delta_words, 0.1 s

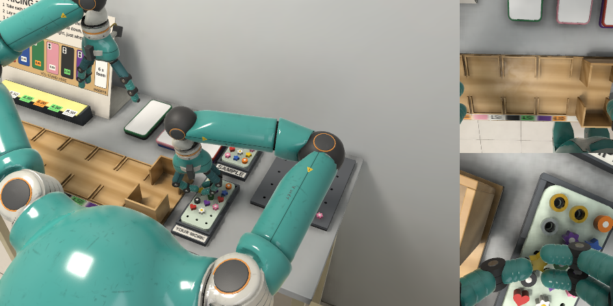R -74 889 799, 13 99 7, 99 -13 -2, 6, tips 0 -12 129, 12 11 131, -12 11 131. L -291 682 944, 0 100 0, 90 0 -45, 126, tips 0 75 145, 12 -74 147, -12 -74 147. Base. Camera 928, 0 69 72, 100 0 0

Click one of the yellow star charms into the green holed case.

R down 7 close 6t500502499i500497498m500497498 L right 0 B500500500
